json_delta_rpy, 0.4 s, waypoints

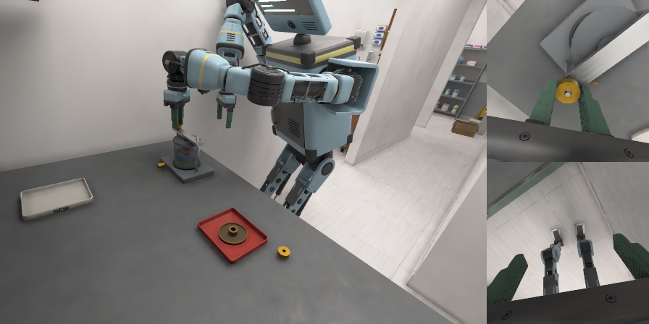R 359 -71 118, 0 0 -100, 0 -100 0, 110. L 583 52 156, 0 0 -100, 58 81 0, 29. Base. Camera 737 904 461, -41 -79 -46, -91 40 12

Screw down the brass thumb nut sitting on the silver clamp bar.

{"right": {"position": {"x": -0.1, "y": -0.1, "z": -0.2}}, "left": {"position": {"x": 0.2, "y": -0.2, "z": 0.9}, "rotation": {"roll": 0.3, "pitch": -0.2, "yaw": 0.1}, "grip": 0.40}, "base": {"forward": -0.2, "left": 0.2, "turn_left": 0.0}}
